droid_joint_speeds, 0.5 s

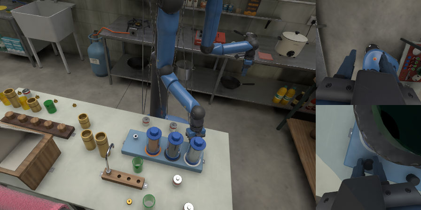R joints 14 -5 90 -4 -70 17, 437 -321 56, 23 -13 -97, -50 -87 0, 23. L joints 43 -3 106 2 -98 -17, 342 451 151, 8 4 -100, 43 -90 0, 56. Torso joints 840. Base. Camera 635 -900 925, -46 54 -70, 72 69 6

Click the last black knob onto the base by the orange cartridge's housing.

[0.00, 0.00, -0.01, 0.00, 0.00, 0.00, 0.62, 0.00, 0.00, 0.00, 0.00, 0.00, 0.00, 0.41, 0.000, 0.000, 0.000, 0.000]
